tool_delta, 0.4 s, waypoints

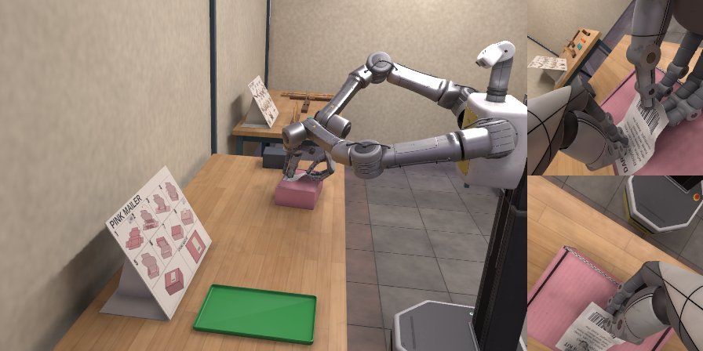R 210 674 1806, -78 59 22, 56 81 -16, 0, tips 17 44 134, 26 59 135, 7 60 136, -12 54 132. L 130 690 1830, -20 98 6, -27 0 -96, 0, tips 17 -44 133, 25 -53 135, 6 -54 135, -11 -55 131. Base. Camera 784, 1 36 93, 100 -3 0

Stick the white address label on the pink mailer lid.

R500501492501499500521t498489500i500514499m500514499r500512499 L502503508499500500500t501497499i500498500m500500499r500501500 B500500500
